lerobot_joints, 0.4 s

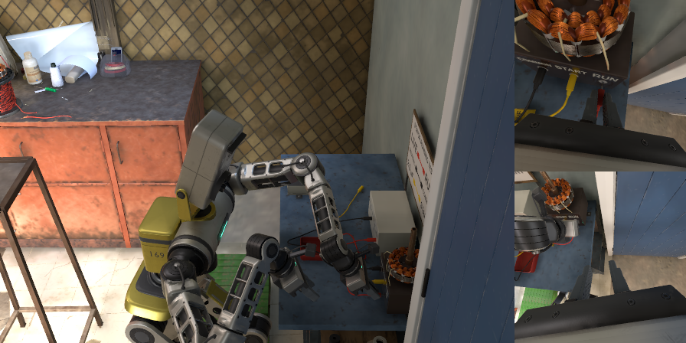R joints 89 60 -43 124 -87 101 37, 400 -216 1004, 52 24 -82, 42 -91 0, 31. L joints 111 -1 -113 78 -102 71 93, 560 -35 835, 58 10 -81, 17 -99 0, 11. Torso joints 228. Base. Camera 521 -1236 2090, -19 80 -57, 98 21 -4
{"right_j1.pos": 88.6, "right_j2.pos": 60.4, "right_j3.pos": -42.6, "right_j4.pos": 123.7, "right_j5.pos": -86.7, "right_j6.pos": 100.9, "right_j7.pos": 37.0, "right_grip.pos": 28, "left_j1.pos": 110.6, "left_j2.pos": -0.6, "left_j3.pos": -112.8, "left_j4.pos": 78.5, "left_j5.pos": -102.1, "left_j6.pos": 71.2, "left_j7.pos": 92.8, "left_grip.pos": 10, "t1.pos": 227.7, "forward.pos": 0.0, "left.pos": 0.0, "turn_left.pos": 0.0}

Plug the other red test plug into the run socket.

{"right_j1.pos": 88.6, "right_j2.pos": 60.4, "right_j3.pos": -42.7, "right_j4.pos": 123.6, "right_j5.pos": -86.7, "right_j6.pos": 100.9, "right_j7.pos": 37.0, "right_grip.pos": 28, "left_j1.pos": 109.8, "left_j2.pos": -0.7, "left_j3.pos": -113.0, "left_j4.pos": 76.2, "left_j5.pos": -102.4, "left_j6.pos": 70.3, "left_j7.pos": 91.1, "left_grip.pos": 0, "t1.pos": 227.7, "forward.pos": 0.0, "left.pos": 0.0, "turn_left.pos": 0.0}
